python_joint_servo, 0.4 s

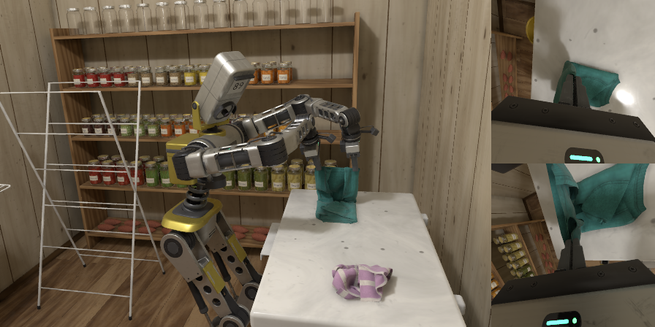R joints 101 2 -85 88 -88 72 -98, 411 153 1022, 17 38 -91, 13 -92 -36, 2. L joints 113 23 -109 72 -80 93 53, 548 174 1022, 10 23 -97, 14 -97 -22, 4. Torso joints 368. Base. Camera 724 -1401 1535, -35 89 -30, 93 36 -4
right.servo_j([1.768, 0.028, -1.490, 1.531, -1.534, 1.263, -1.703])
right.gripper.move(0.002)
left.servo_j([1.975, 0.394, -1.901, 1.258, -1.405, 1.630, 0.925])
left.gripper.move(0.004)
torso.move(0.368)
base.move(0.000, 0.000, 0.000)

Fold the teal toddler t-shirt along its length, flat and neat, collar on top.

right.servo_j([1.736, 0.116, -1.515, 1.606, -1.544, 1.258, -1.730])
right.gripper.move(0.005)
left.servo_j([1.941, 0.272, -1.934, 1.183, -1.404, 1.625, 0.954])
left.gripper.move(0.005)
